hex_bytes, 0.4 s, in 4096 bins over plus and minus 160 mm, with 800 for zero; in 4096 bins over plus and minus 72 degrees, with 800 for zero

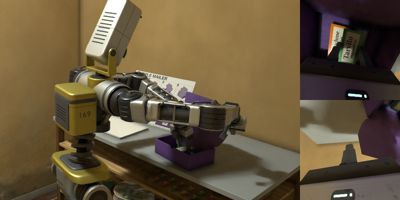R 388 592 1616, 25 67 70, -94 0 34, 0. L 192 719 1706, 20 97 16, 61 0 -80, 51. Base. Camera 768, 1 28 96, 100 -5 0

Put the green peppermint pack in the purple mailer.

800800800800800800FED7CE7FE8A97F38007F866B800800800
